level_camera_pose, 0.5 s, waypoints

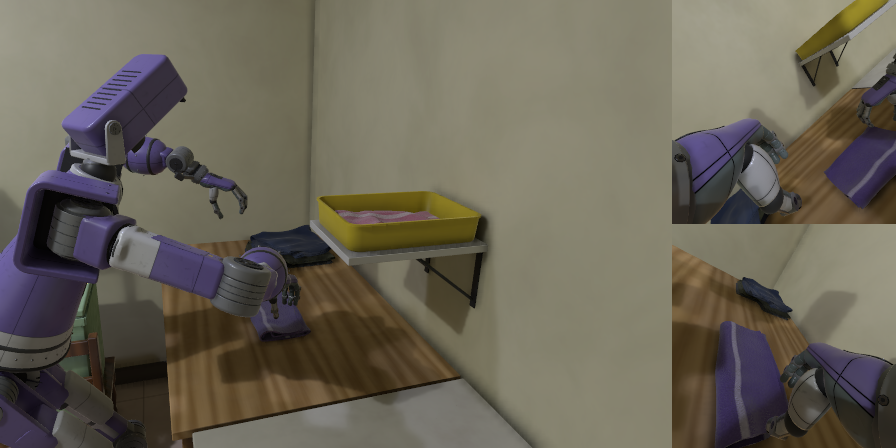R -125 643 1245, 5 99 13, 33 -14 93, 52, tips 15 13 125, 21 80 125, 4 81 126, -13 81 122. L -315 450 1504, 26 97 3, -96 26 -10, 52, tips 15 -13 125, 21 -80 125, 4 -81 125, -13 -80 122. Base. Camera 731, 1 30 95, 100 -4 0
R469661561505599513533486593052t500500500i500500500m500500500r500500500 L421613626526597503404526490052t500500500i500500500m500500500r500500500 B500500500

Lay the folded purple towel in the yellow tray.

R468661562505599513533486593052r500501500 L421613626526597502404526490052 B505491500
